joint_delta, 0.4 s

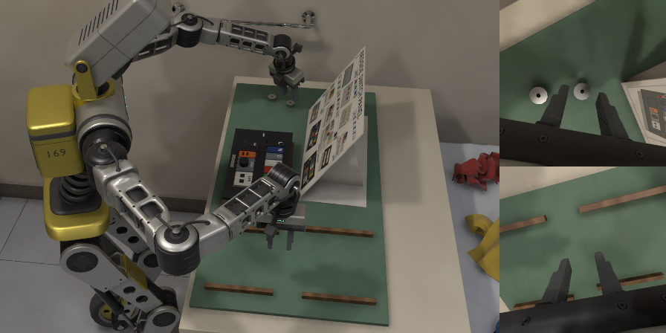R joints 90 71 -90 103 90 -91 -38, 420 -360 131, 0 0 -100, -94 34 0, 34. L joints 90 27 -110 44 -87 66 49, 646 311 62, 22 13 -97, 50 -87 0, 40. Torso joints 403. Base. Camera 99 -1337 1311, 18 72 -67, 97 -24 1

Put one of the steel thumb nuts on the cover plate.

L469486501473497475494500 B500500500
